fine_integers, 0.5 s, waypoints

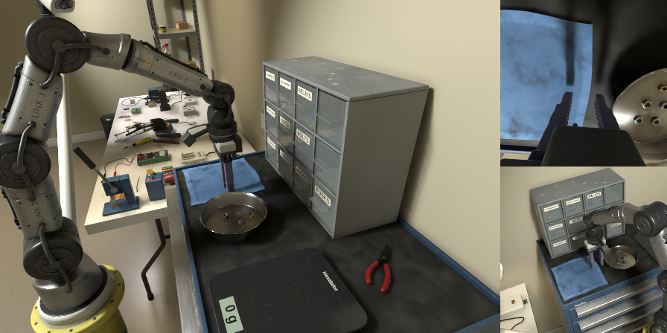R 366 109 34, 0 0 -100, 0 -100 0, 31. Camera 248 -502 435, 25 84 -49, 95 -31 -5
36614,10914,3385,31377,-17,39,3100

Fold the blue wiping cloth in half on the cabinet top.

36614,11398,1297,31381,-15,62,2299
